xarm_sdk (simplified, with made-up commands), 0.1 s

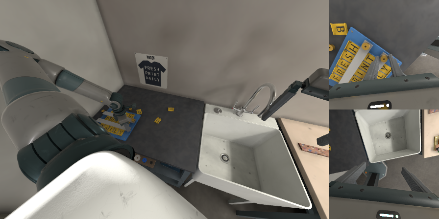R 504 -138 416, 0 0 -100, 0 -100 0, 128. L 277 515 47, 0 0 -100, -42 -91 0, 34. Base. Head 39 48. Camera 116 51 705, 52 42 -75, 63 -78 0
right.set_servo_cartesian([503.8, -137.9, 416.1, 180.0, 0.1, 0.0])
right.set_gripper_position(850)
left.set_servo_cartesian([276.6, 514.8, 47.1, -179.9, -0.1, -24.7])
left.set_gripper_position(228)
base.move(0.0, 0.0, 0.0)
head.move(39.0, 48.1)

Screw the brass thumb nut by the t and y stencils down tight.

right.set_servo_cartesian([503.9, -137.9, 416.0, 180.0, 0.1, 0.0])
left.set_servo_cartesian([276.2, 514.5, 46.9, -180.0, 0.0, 10.8])
